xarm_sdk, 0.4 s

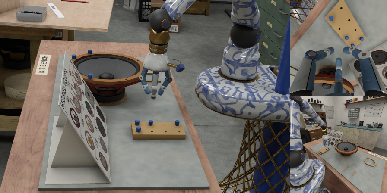R 425 216 138, 0 0 -100, 94 34 0, 29, tips 0 -22 147, 19 11 147, -19 11 147. Base. Camera 660 1609 796, -13 -89 -43, -99 11 7
arm.set_servo_cartesian([425.1, 216.0, 138.5, 179.8, -0.1, 109.7])
arm.set_gripper_position(171)
arm.move_thumb(0.0, -22.2, 146.8)
arm.move_index(19.2, 11.3, 146.8)
arm.move_middle(-19.5, 11.4, 146.5)
base.move(0.0, 0.0, 0.0)

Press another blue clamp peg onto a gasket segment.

arm.set_servo_cartesian([354.4, 248.1, 88.3, 179.8, -0.1, 109.2])
arm.set_gripper_position(170)
arm.move_index(18.5, 10.5, 146.1)
arm.move_middle(-19.4, 11.2, 146.6)
base.move(-0.1, 0.0, 0.0)
